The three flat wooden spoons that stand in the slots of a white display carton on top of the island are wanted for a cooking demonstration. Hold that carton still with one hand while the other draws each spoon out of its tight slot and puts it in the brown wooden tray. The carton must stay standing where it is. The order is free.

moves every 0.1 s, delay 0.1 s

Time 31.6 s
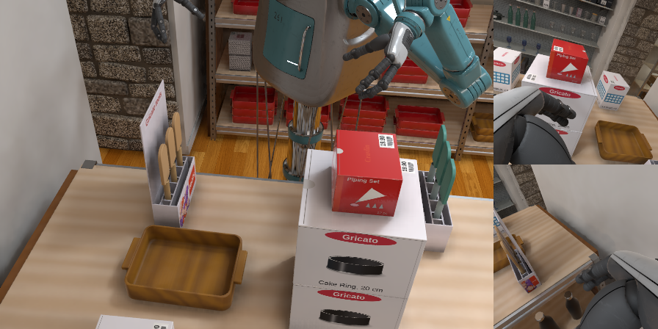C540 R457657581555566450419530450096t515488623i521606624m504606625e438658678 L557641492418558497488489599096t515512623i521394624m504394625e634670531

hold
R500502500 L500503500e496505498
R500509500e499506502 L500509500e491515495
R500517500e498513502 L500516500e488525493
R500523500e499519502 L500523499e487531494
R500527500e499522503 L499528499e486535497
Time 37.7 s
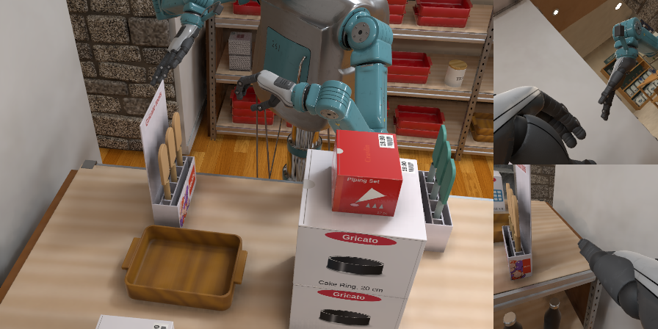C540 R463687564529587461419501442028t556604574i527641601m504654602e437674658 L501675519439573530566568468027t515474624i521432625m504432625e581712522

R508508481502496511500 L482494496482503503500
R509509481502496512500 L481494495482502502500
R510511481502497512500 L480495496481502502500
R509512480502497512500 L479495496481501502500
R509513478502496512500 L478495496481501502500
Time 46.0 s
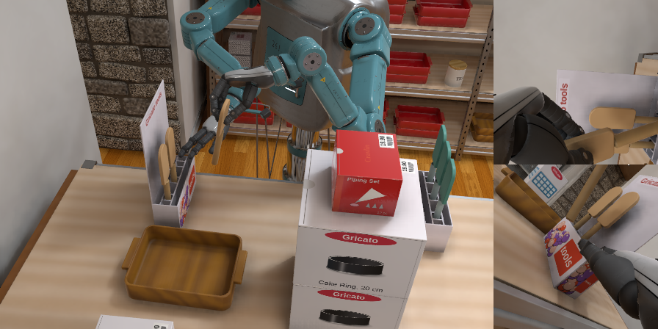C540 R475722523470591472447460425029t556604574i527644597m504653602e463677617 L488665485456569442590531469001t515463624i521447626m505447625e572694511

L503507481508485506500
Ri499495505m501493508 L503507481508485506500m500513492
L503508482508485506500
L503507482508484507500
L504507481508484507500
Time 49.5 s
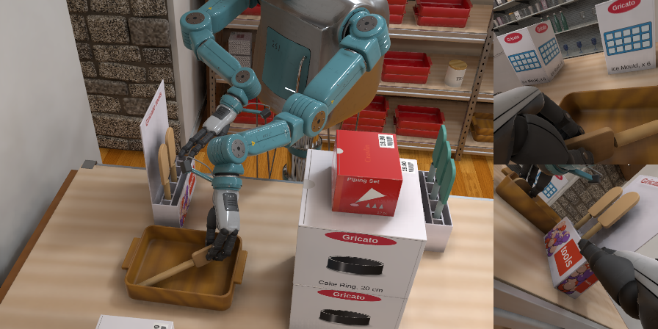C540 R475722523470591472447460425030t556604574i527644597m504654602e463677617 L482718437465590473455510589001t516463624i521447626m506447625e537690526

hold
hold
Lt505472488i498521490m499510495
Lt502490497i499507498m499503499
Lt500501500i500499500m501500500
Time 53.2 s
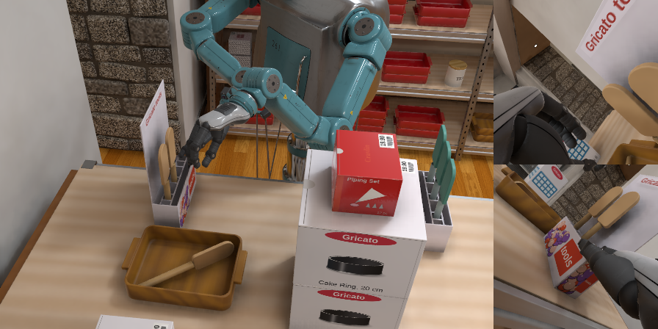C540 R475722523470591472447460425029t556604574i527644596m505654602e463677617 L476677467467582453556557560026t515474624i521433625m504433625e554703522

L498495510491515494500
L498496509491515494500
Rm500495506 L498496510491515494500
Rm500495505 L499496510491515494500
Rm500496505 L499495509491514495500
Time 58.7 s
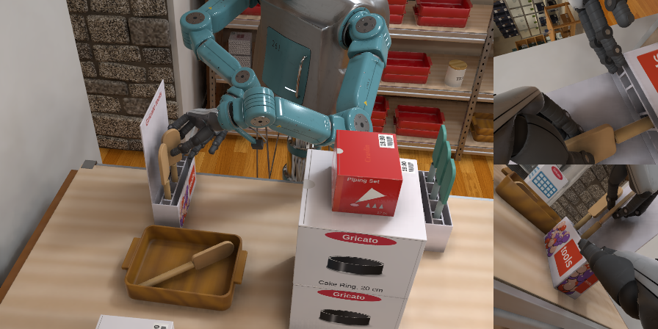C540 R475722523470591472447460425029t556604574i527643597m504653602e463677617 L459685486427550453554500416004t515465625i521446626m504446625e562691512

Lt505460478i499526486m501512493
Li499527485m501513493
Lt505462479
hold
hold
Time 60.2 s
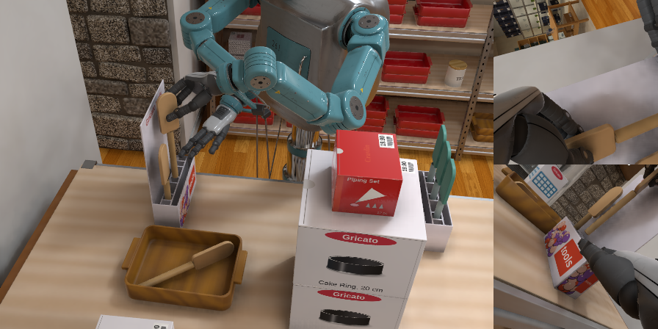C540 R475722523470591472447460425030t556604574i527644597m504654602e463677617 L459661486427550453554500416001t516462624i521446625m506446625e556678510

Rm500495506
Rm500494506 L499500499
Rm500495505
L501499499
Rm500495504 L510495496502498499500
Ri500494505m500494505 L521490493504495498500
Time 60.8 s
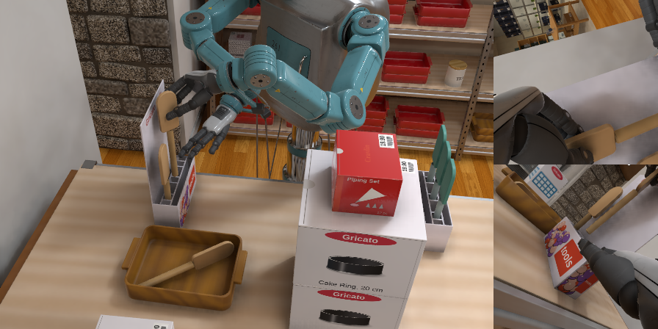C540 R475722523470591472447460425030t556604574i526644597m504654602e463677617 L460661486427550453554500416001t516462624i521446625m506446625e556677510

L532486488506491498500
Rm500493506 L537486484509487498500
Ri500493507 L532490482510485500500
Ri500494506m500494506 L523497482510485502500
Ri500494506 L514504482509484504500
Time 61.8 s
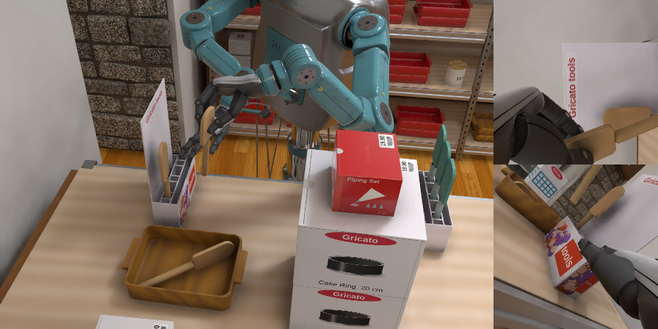C540 R475722523471591472447460425028t556604574i527642597m504653602e463677617 L481659469448563442585527454001t516462624i521446625m506446625e573681507

Ri500495506m500495506 L505510484508484506500
Ri500496505m500495505 L505510484509484506500
Ri500495505 L506509483509484506500
L506510483509485505500
Ri500496505m500495506 L505510484509485505500
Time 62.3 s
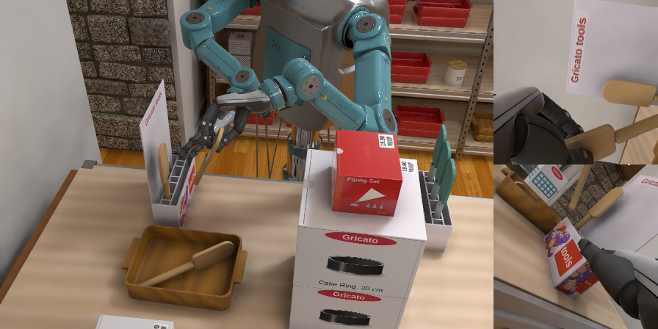C540 R475722523471591472447460425029t556604574i527644597m505653602e463677617 L485664460459568438590542486001t516462624i521446625m506446625e576686508

L505509484508484506500
Ri500496504m499495506 L505509484508484506500
Ri500495506 L506510483509484506500i498526486
Ri500495505m499496505 L506510483509484506500
Ri500496504 L506510483509484505500
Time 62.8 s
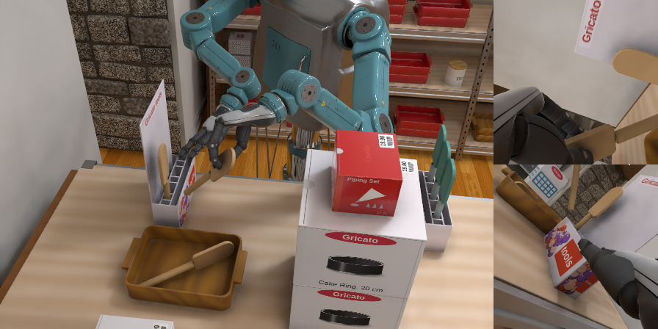C540 R475722523471591472447460425030t556604574i527644596m504654602e463677617 L489669451470574440584551520001t516462624i521446625m506446625e574690509

Ri500494506m500496504 L506509483509484505500
Ri500495505m500495505 L505509483508484506500
Ri500496504m500496504 L504511485508485506500
Ri500496503 L503512487509485506500
Ri500496503 L502512489509485507500
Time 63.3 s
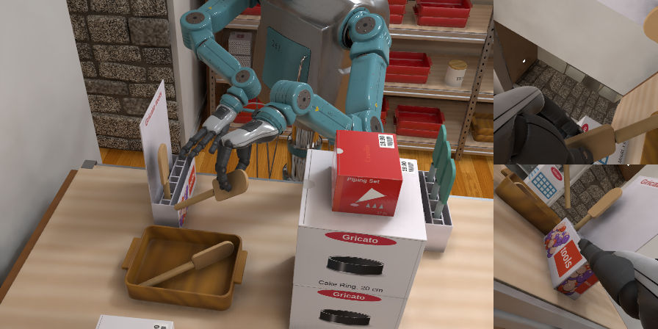C540 R475721523470591471447460425029t556604574i527643598m504653603e463677617 L492675443478581446568553551001t516462624i521446625m506446625e569692511

Ri500496503 L501514490508485507500
Ri500497502 L500516493508485508500
Ri500498501 L499517495509485508500
Ri500499500m500497503 L498518496509485508500
Ri501499499 L497517497508486509500
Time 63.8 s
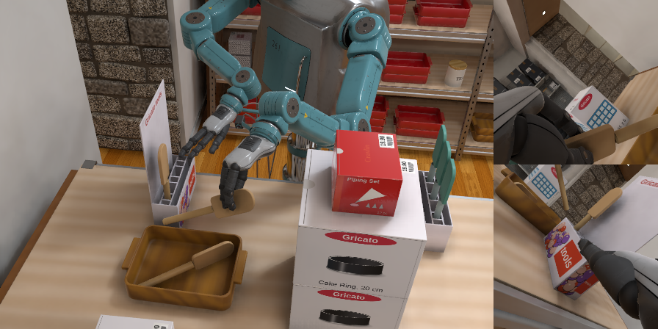C540 R475722523470591472447460425029t556604574i527643597m504653603e463677617 L493684438480587455539549578001t516462624i521446625m506446625e560695515

Ri501500498 L498518497508486509500
Ri501500497 L498518496509486508500
L498518496509485508500
Ri501501496m499495505 L498518497508485509500
Ri500500499 L498518497508486509500
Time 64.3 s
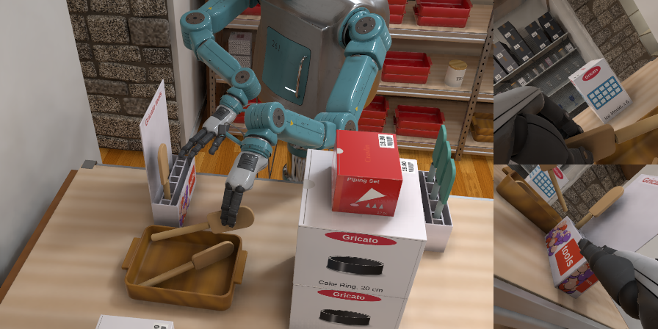C540 R475722523471592472447460425031t556604574i527645594m505655600e463677617 L492693437477590463512540591001t516462624i521446625m506446625e555696518

L499518497509486508500
Ri499498504 L498517497509486508500
L497518498508486508500
Ri500498504m499494507 L494520499508486508500
Ri500498504 L491522500508487507500
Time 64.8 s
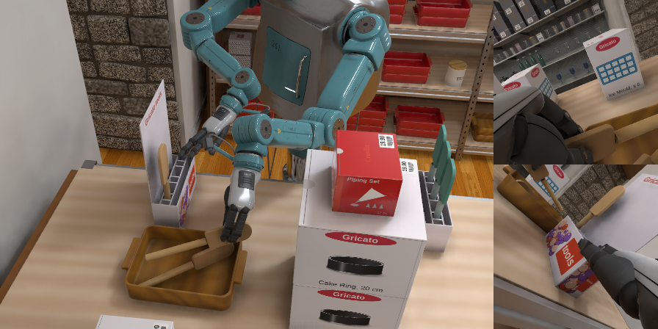C540 R475722523471592473447461425031t556604574i527645593m504655600e463677617 L491703436471591471481524595001t516462624i521446625m506446625e548695521

Ri500497505m499493507 L488523502508489505500
Ri500497504m499492508 L486523503507490505500
Ri500496504 L487520503506492504500
Ri499495506m500492508 L490516503504494503500
Ri499494506m500492508 L494508502502497501500
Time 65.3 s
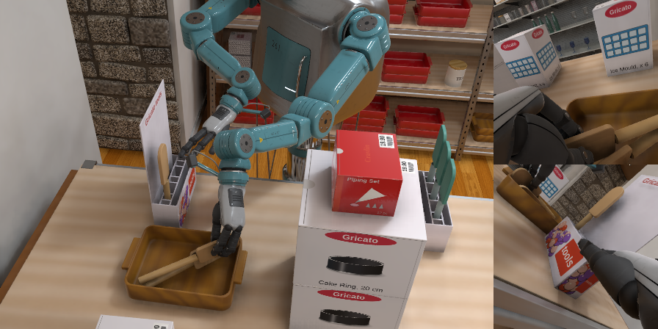C540 R475722523471591472447460425030t556604574i527645596m504653601e463677617 L485715437467592478460508591001t516462624i521446625m506446625e540689523

Ri500497502m500492508 L498503500501499500500
Ri500494505m500492508
Ri501498500m500493508
hold
Rm500494507 Lt503479491i499514494m499507496
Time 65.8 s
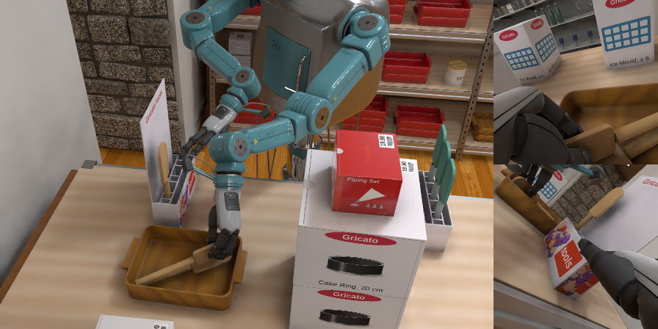C540 R475722523470591472447460425028t556604574i526643598m504652603e463677617 L483717438466592479457505590001t516462624i521446625m506446625e539687523

Ri500499500m499494506 Lt499500500i500501500m500501500
Ri500501499m499494507 Lt500501500i500499500m500499500
Ri500501499 Lt500501500i500499500m501498500
Lt500501500i500498500m501497500
Rm499495506 Li500498500m501497500
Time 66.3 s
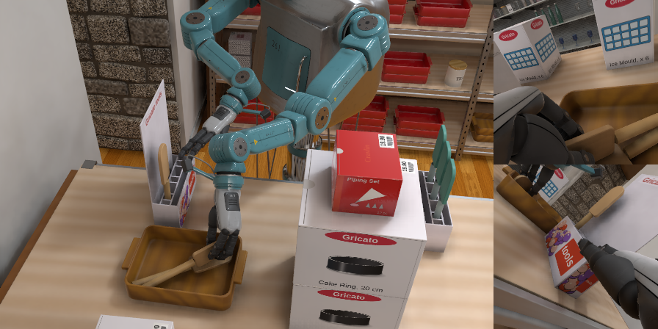C540 R475722523471592473447460425031t556604574i527645594m505655601e463677617 L483717438466592479457505590006t515465625i521444626m506445625e539687523

Rm499494507 Lt500507499i500491499m500492500
Ri500499501 Lt500505499i500493499m499493500
Ri500499502m499492508 Lt500504500m498495500
Ri500499503m499492509
Ri500498503m499493507
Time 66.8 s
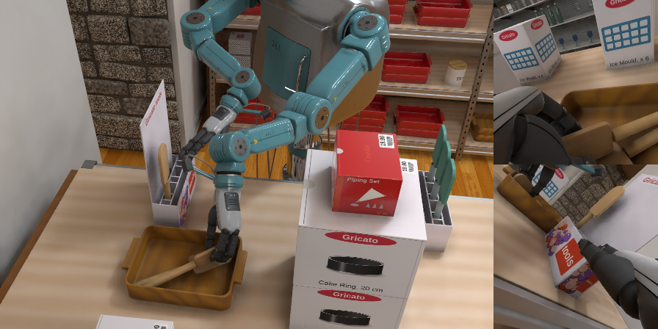C540 R475722523471592473447460425031t556604574i527645594m504655601e463677617 L483717438466592479457505590019t515471624i521436625m505436625e539687523

Ri500495506
Ri500494507
Rm499491508
hold
Ri500495506m500492508 L501494501499502499500t500502500i500497500m500497500
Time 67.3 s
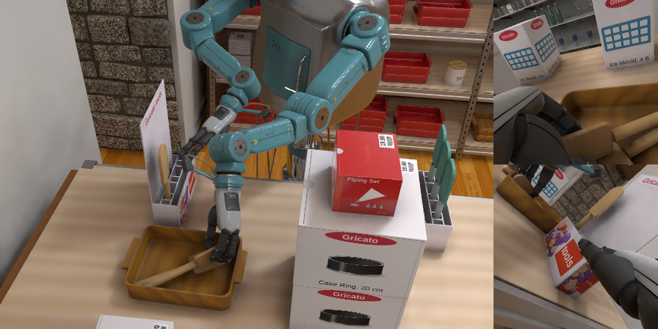C540 R475722523471591472447460425029t556604574i527644596m504653602e463677617 L483717438466592479457505590020t515471624i521436625m504436625e539687523

Rm500491509 L503483503497504498500
R500505501 L505472504495508497500t500502500
Ri500496504 L505464506493512495500e513511495
R500505501 L501466508493515494500
R500504501m499492508 L496476508494516494500
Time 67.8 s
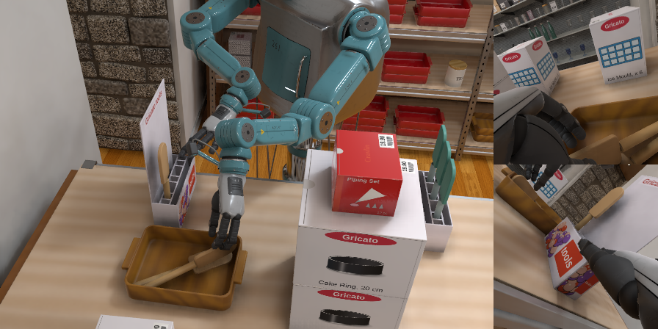C540 R475722523470591472447460425028t556604574i527643598m505652603e463677617 L485705439468591476469514594025t515473624i521433625m504433625e542691523

R499504500 L492483507495517495500
L491487507495517495500
R500504501m499493507 L491488507495517494500
Rm499494507 L491489507495517494500
Ri501498502 L492490507494517495500
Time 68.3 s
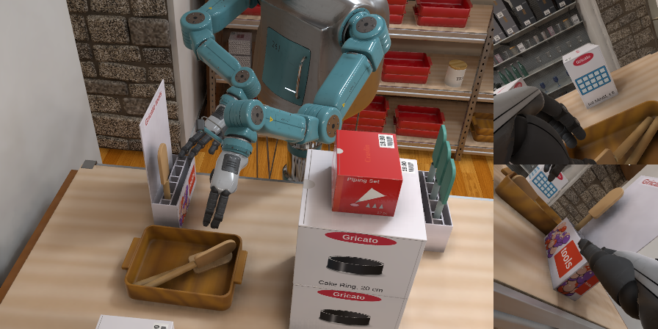C540 R475721523471591472447460425028t556604574i526642598m504651604e463677616 L482696444470592475501526597025t515473624i521433625m504433625e546693521

Rm500496505 L494491507493516495500
L495492507492515494500
L496493506491515494500
Ri501498502m500494506 L498494506490515495500
Ri500499501 L498494507490515495500
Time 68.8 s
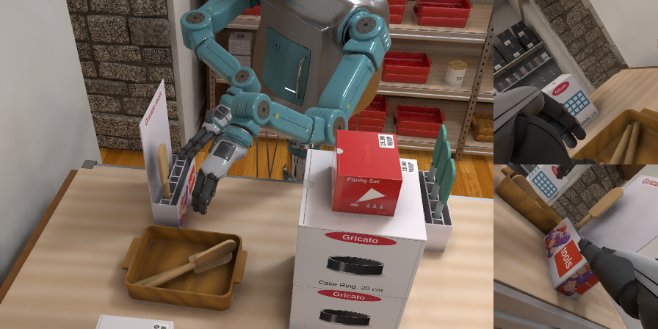C540 R475721523471592472447460425028t556604574i527642598m504653603e463677616 L479690448473592471532537587025t515473624i521433625m504433625e550695519

L498494507490515494500
Rm500496504 L498494507491515494500
L499494507491515495500
Rm500496504 L499494507490515495500
L498495507490514495500
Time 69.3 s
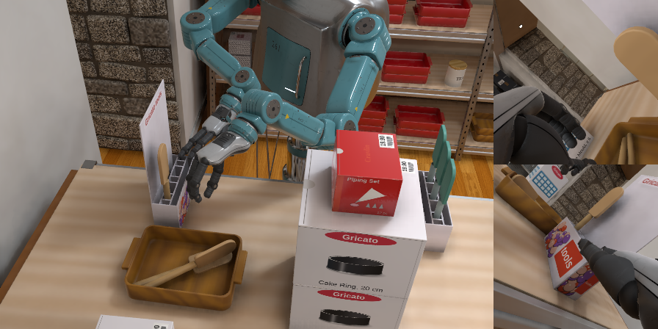C540 R475721523471592472447460425029t556604574i527643597m504653603e463677616 L478687451472588462559547566025t515473624i521433625m504433625e556697517

Ri501499501m500496504 L498495507490514495500
L498494507490515494500
Rm499496503 L499494506490515494500
L499494506491515495500
Rm499496504 L499494507491515495500
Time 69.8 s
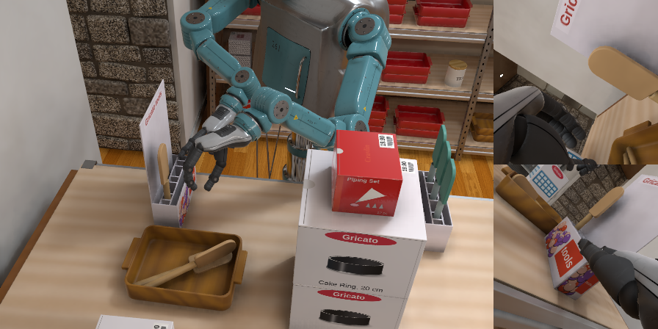C540 R475722523471592473447461425029t556604574i527643597m504653602e463677616 L477683455470583452578550537025t515473624i521433625m504433625e563696514

Rm500497504 L499494507490515495500
Ri500498502 L499494507490514494500
L499494506490514494500
Ri500498503 L498495506490515495500
L499495506490515495500
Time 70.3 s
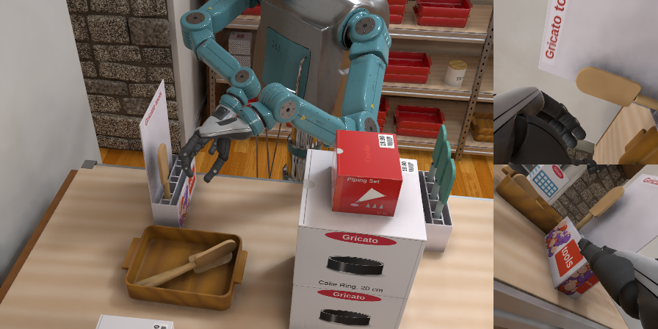C540 R475722523471592473447461425029t556604574i527643596m504653602e463677616 L476680459464576446589545504025t515473624i521433625m504433625e568693511

L499494507491515494500
L499494506491515494500
R499503500 L499495506490515494500
Ri501498502 L499495506490514495500
Rm499497504 L499495506490514495500
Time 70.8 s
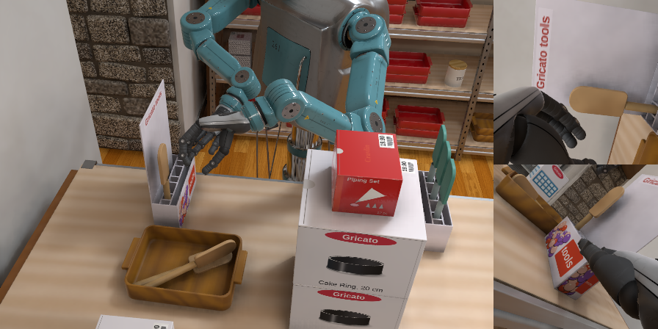C540 R475722523471592473447461425029t556604574i527644597m504653602e463677616 L476676462456570444590533471025t515473624i521433625m504433625e569688509

L499494506490515494500
L499494506490515494500
Rm500497503 L498494507490515494500
Rm500498503 L496494508490515495500
L493494512490515497500
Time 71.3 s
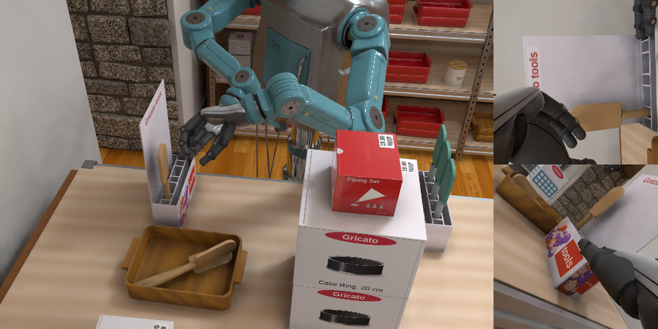C540 R475722523471592473447461425029t556604574i527643597m504653602e463677616 L475673466447564444580516443025t515473624i521433625m504433625e568683508

Ri500498502 L488495517490515498500
Rm500495505 L482495522491515500500
Rm500494506 L477495526491514503500
Rm500495504 L478496525493512504500
Rm500498502 L482498520495509503500
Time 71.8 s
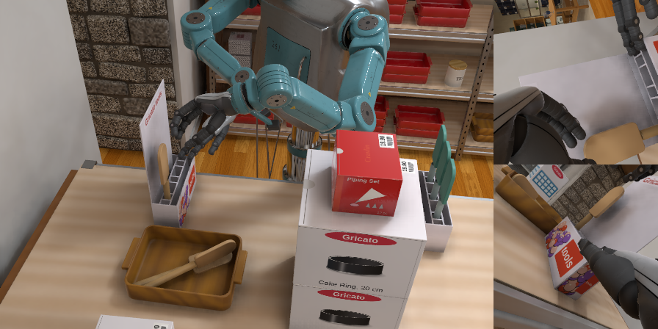C540 R475722523471592473447461425029t556604574i527643597m504653603e463677616 L467669476433555450561502421025t515473624i521433625m504433625e562681509

R500503501 L489498513497506502500
L495499505
hold
hold
Rm499497503
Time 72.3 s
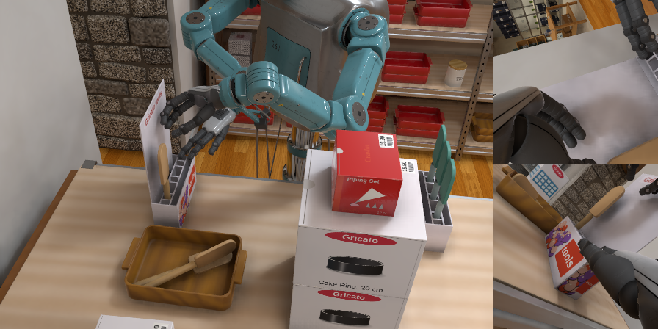C540 R475722523471592473446461425029t556604574i527643596m504654602e463677616 L461668483427550454553500415025t515473624i521433625m504433625e558681510

L498504498
Ri501498503 L494510494
L493515490
L495517489
Ri501498502 L497518489
Ri501498503 L498518488
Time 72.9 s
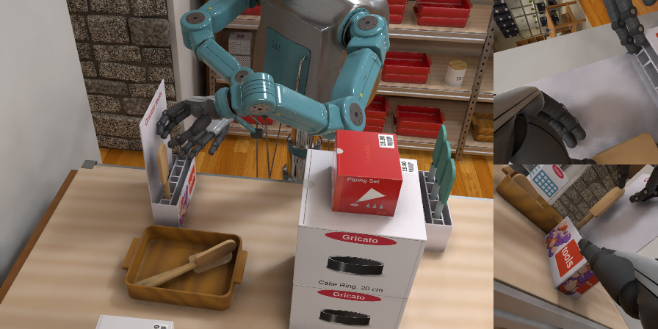C540 R475722523471592473446461425029t556604574i527644597m504653602e463677616 L459674479427550454553500416025t515473624i521433625m504433625e557683511

Rm500497503 L498518487
Ri501499502 L498517488
L498516489
Rm500497504 L499515490
Ri500498502 L499510493
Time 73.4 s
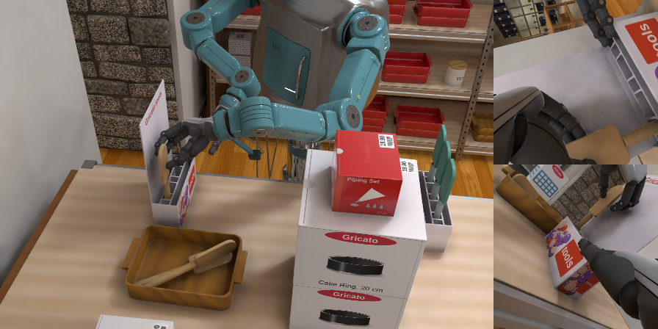C540 R475722523471592473446461425029t556604574i527644596m504653602e463677616 L458683473427550454553500415025t515473624i521433625m504433625e555684512

Ri500497503 L499505496
Ri500498502
Ri500498502m500498502
Ri501499501
Ri501499500 L500500500t500494500i500504500m500505500
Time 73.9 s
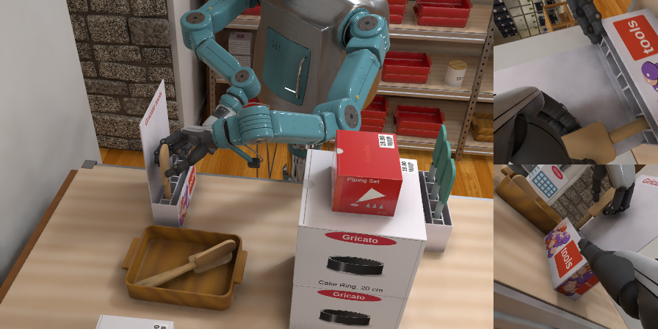C540 R475721522471592472447461425029t556604574i527643598m504652603e463677616 L457686471427550454553500415025t515473624i521433625m504433625e555684513

Rm500499501
Ri500499500 Li500504500m500505500
Ri500499499 Lt500495500i500504500m500505500
Ri500499499m500499501 Lt500496500i500504500m500505500
Ri501499499 Lt500496500i500504500m500505500
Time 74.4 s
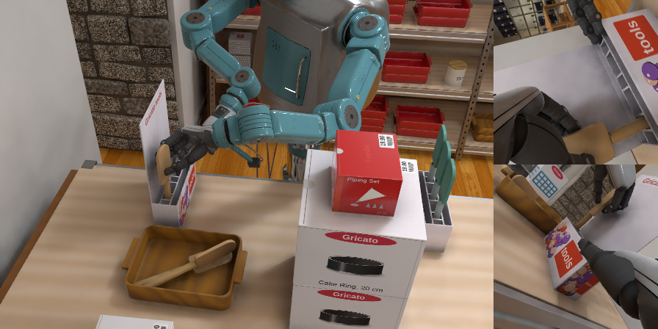C540 R475721522471592472447461425029t556604574i527643597m504653603e463677616 L457686471427550454554500416012t515466625i521438625m504440625e555684512

Ri501500498 Lt500495500i500504500m500505500
Ri501501497m500500501 Lt500495500i500505500m500505500
Ri501501496 Lt500500499i500499500m500503500
Ri501502495 Lt501485494i500509496m500504497
Ri501502494m500498502 Lt504470486i499518492m500509495
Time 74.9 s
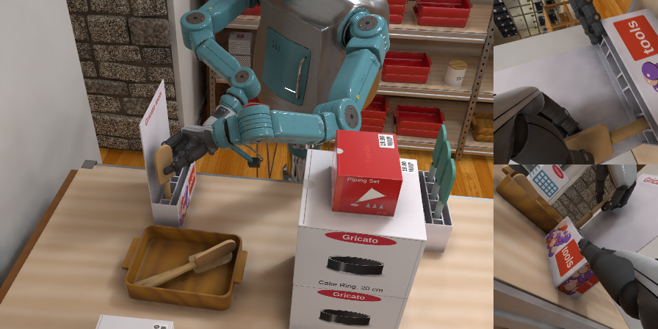C540 R475722523471592473446461425031t556604574i527645595m504655601e463677616 L457686471427550454554500416006t515464625i521442625m504445626e555684512

Ri500500498 Lt505461478i499524488m500513492
Ri500501501 Lt505463479
Rm500499501 Lm502513493
Ri499499503m500497502
Ri499496505m500499501
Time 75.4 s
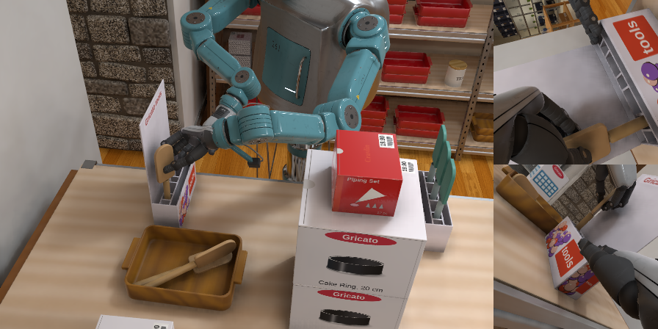C540 R475722523471592473447461425031t556604574i528647592m504654602e463677616 L457686471427550454554500416001t515460623i519443624m503445625e555684512

Rm500497502
Rm500499500 L500495500
Rm500497501 L500487500
Rm500498500 L500478499
Rm500499499 L500471500
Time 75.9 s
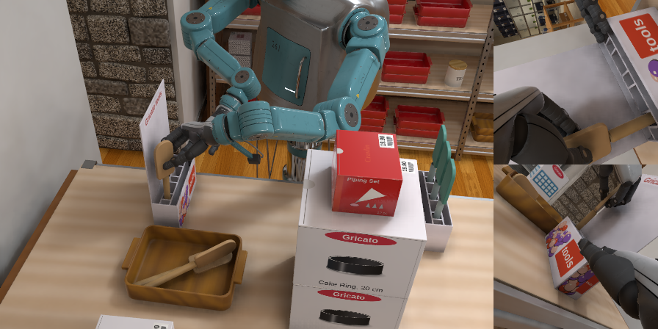C540 R475722523471592473447461425030t556604574i527644596m504654602e463677616 L458682471427550454554500416001t516460623i519443624m505445625e555683512

Rm500499499 L500465500
Ri500498502m500501498 L500464500
Ri500498503m500502497 L500468500
Rm499498503 L500475500
Ri500497504m500500502 L500484500
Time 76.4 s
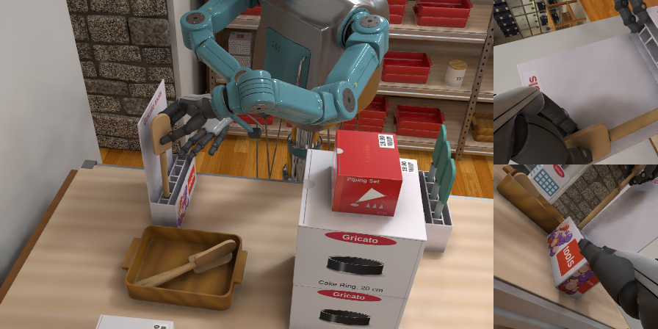C540 R475722523472592474446462425031t556604574i527645595m504655598e463677616 L458665471427550454553500416001t516460623i519443624m505445625e551672511

L500493500
Rm500499503
Ri501496504 Lt504465480i500524488
hold
Rm500499501 L504500495502498501500
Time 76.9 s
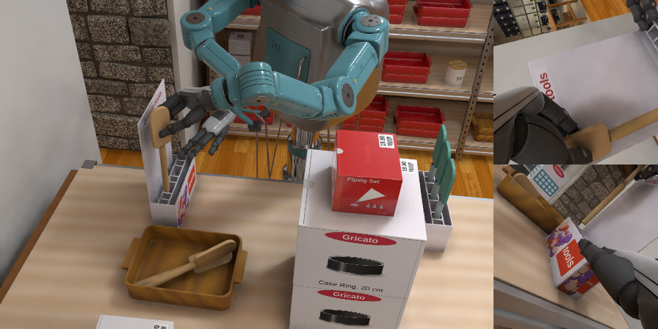C540 R475722523471592473446462425030t556604574i527644596m504655601e463677616 L458662471427550454553500416001t516460623i521443625m505445625e550669512

L511499487504495501500
L519497477506491500500
Ri500497504m500498502 L526496469508487500500
L528496467509485501500
L526497469510485502500
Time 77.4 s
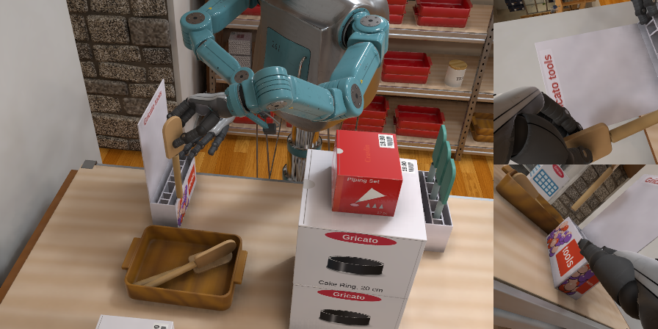C540 R475722523471592473446462425030t556604574i527644596m505654601e463677616 L467661460434555448566509425001t516461623i521444625m505445625e554668510

L521498474510485503500
Rm500498502 L516500479510484504500i498523489m500514492e514505495
Ri500497503 L511502485509484504500e515509496
Rm499498502 L507504491509485505500
Ri500497503m499498503 L504506494509485506500
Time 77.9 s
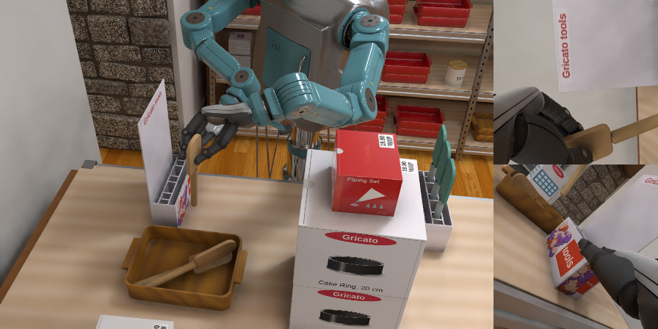C540 R475722523471592473446461425029t556604574i527644596m505653601e463677616 L477661448447561442583525451001t516461624i522444625m508444625e562670507

Ri500496504 L502505496509485506500i498522489m497516491
L502505496509485506500
L501505497509485507500
Rm500498502 L501506496509485507500i500523488m503512493
Ri500496504 L502506496509485506500
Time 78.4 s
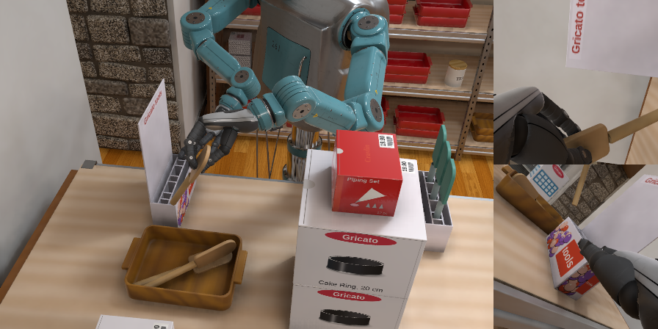C540 R475722523471592473446461425029t556604574i527643597m504654602e463677616 L478664446456566439589541481001t515461623i519444625m501446624e567678507

L502506496509485506500
L502505497509485506500
Ri500496505 L501505497509485506500
L502506496509485506500
Ri500496504 L502506496509485506500
